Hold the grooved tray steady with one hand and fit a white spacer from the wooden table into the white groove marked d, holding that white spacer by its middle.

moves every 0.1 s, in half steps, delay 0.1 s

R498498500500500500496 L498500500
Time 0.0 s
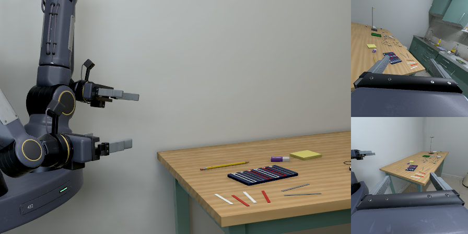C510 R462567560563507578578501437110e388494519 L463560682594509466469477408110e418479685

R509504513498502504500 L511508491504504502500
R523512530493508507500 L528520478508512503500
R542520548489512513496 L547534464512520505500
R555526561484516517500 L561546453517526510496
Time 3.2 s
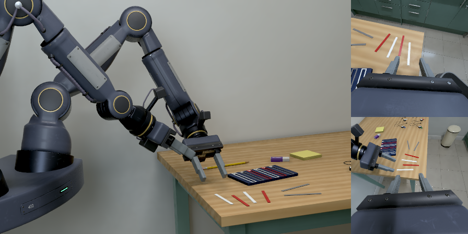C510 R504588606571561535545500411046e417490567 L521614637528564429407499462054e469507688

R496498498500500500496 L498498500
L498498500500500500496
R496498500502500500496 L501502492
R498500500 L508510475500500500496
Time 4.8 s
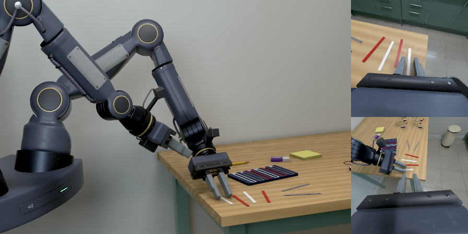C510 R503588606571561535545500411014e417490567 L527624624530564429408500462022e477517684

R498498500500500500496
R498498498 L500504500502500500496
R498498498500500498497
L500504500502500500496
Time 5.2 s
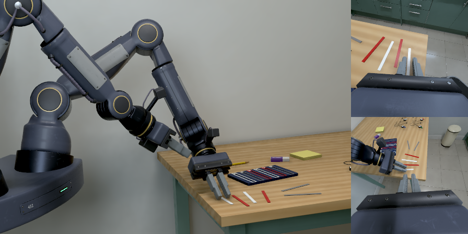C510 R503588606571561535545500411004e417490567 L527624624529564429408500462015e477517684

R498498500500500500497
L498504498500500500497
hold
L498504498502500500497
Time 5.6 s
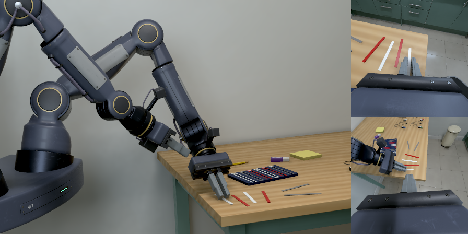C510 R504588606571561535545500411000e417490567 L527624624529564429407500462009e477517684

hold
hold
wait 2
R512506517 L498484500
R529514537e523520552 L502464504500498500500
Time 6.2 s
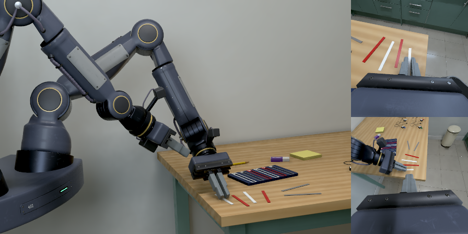C510 R504588606571561535545500411000e417490567 L527624624529564429407500462007e477517684

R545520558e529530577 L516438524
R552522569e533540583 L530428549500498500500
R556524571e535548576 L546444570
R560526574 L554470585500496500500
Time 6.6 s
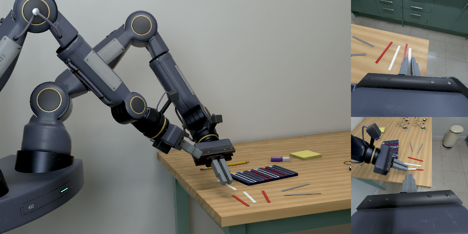C510 R513592617571561535545500411000e423496581 L531613630530564429408500461007e472509683

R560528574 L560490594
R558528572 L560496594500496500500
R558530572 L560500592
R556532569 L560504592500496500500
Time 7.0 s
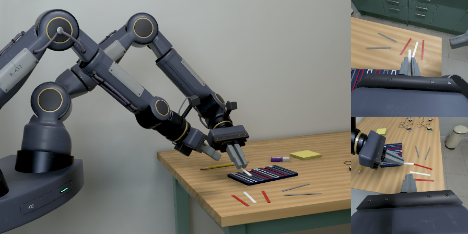C510 R526598632570562535545500411000e431508591 L543609649531564430409500459007e473512686

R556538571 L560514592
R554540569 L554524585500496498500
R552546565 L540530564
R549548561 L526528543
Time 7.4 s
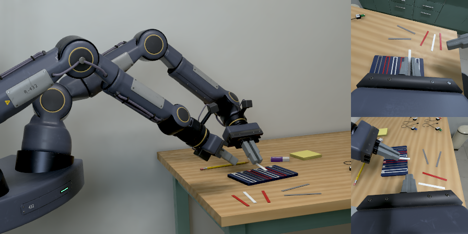C510 R539607647570562535545500411000e440525596 L557613668533564431410499457007e479525691

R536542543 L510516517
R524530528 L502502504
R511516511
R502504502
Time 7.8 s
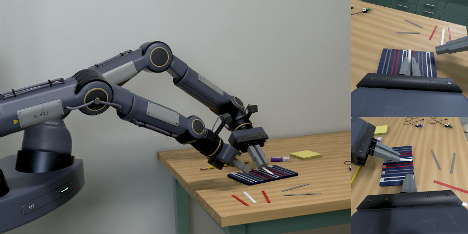C510 R547616658571562535545500410000e446546599 L560617674533564431410500456007e481532693

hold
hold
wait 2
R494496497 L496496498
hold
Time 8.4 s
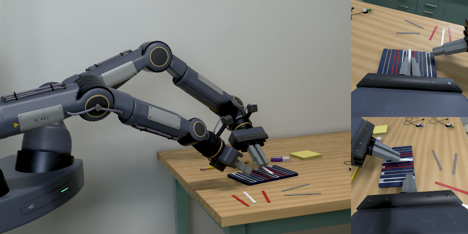C510 R548617658571561535545500411000e446548599 L560617674534564431410500456007e481532693

hold
hold
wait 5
R496512500 L500500502496500498500
R498526502 L504502504490500495500
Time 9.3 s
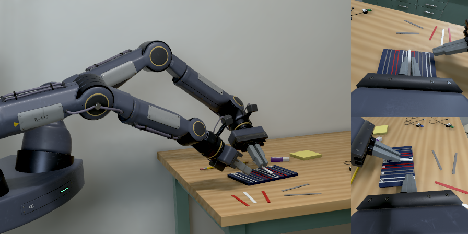C510 R548616658571561535545500411000e446547599 L560617673534564431410500456007e481531693

R498530502 L509508507483498492500
R498520500 L515508507479498490500
R496512498 L511512507485500493500
L506510505494500495500
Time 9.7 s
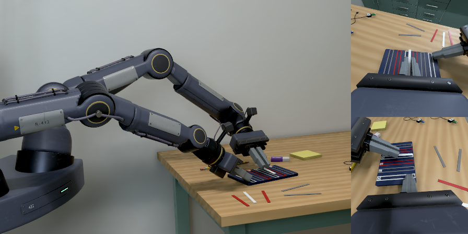C510 R548622659571561535545500411000e446552600 L563618675537554425410499455007e482539697

R494506497 L500510502
L498508500
L498506498
L498502498
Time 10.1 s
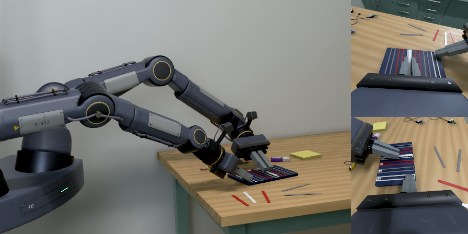C510 R548622659571561536545500411000e446552600 L564621676538552423410500456007e482544698

L498500500
hold
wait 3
L498500500500500500507
hold
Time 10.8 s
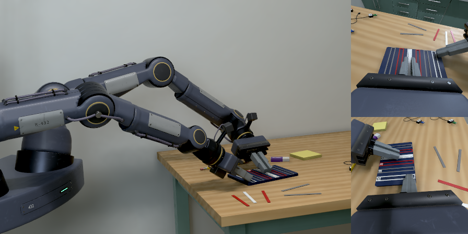C510 R548622659571561536545500411000e446552600 L564622676538552423410500456007e482544698

hold
hold
hold
hold
L496500498502500500496
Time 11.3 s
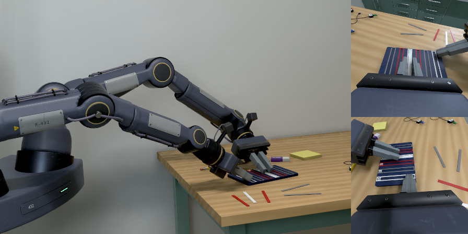C510 R548622659571561536545500411000e446553600 L564622676538551423410500456014e482545698

hold
hold
hold
L498500498500500500497
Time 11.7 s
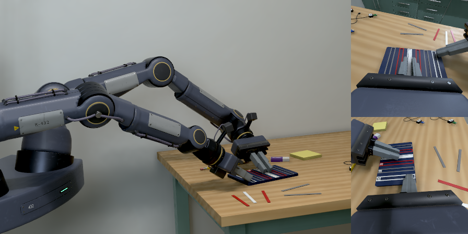C510 R548622659571561536545500411000e446553600 L564622676538552423410500455010e482544698

hold
L498500498500500502497
hold
hold
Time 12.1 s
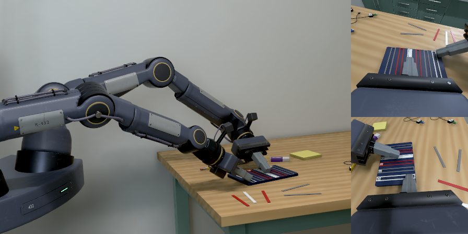C510 R548622659571561536545500411000e446553600 L564622676538552423410499455000e482545698

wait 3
L498500500
hold
hold
L496500498
hold
hold
L498490498502500500507
R494504497500500502512 L496476498502500500530
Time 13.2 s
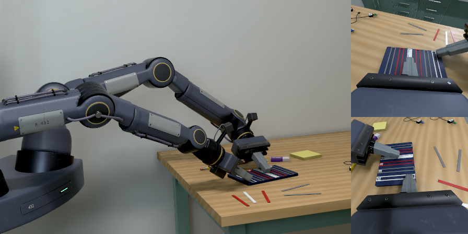C510 R548622659571561536545500411000e446553600 L564622676538552423410499455000e482545698

R490496495 L492446497
R485484493500500500536 L486424497500500500540
R469458487 L476416496500500498536
R456438480498500500540 L468422495500500500526
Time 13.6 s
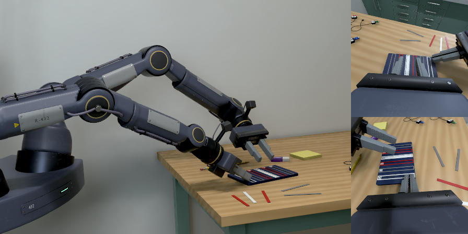C510 R547620658571561536545500411010e446549599 L562610675538552424411500455041e480535698

R446430473498500500540 L467430493
R442438471500500500528 L472446493
R450448471 L484470497
R462462478
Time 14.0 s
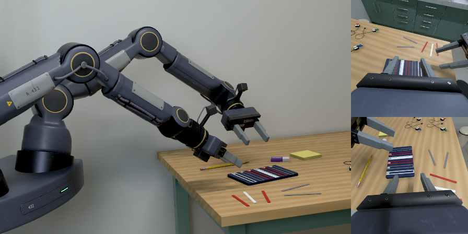C510 R536606653571560536545500411060e438527602 L556597675538552424411500455059e474521697

R479478488
hold
hold
hold
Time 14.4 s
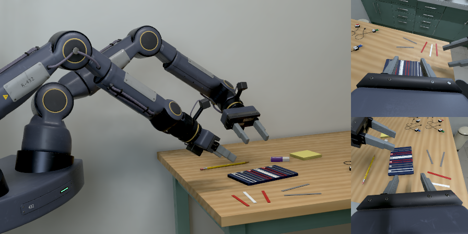C510 R532603651571561536545500411060e434519602 L556597675538552424411499455059e474521697

R496498500
hold
hold
hold
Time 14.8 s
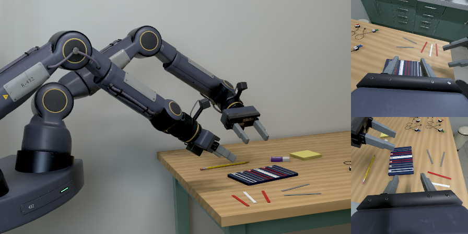C510 R532603651571561535545500411060e434519602 L556597675538552424411499455059e474521697

hold
hold
hold
hold
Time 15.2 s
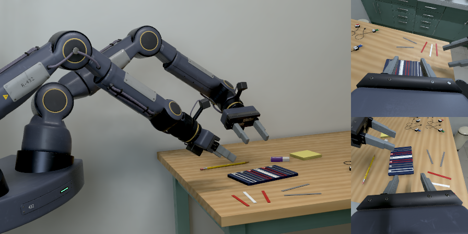C510 R532603651571561535545500411060e434519602 L556597675538552424411499455059e474521697

done
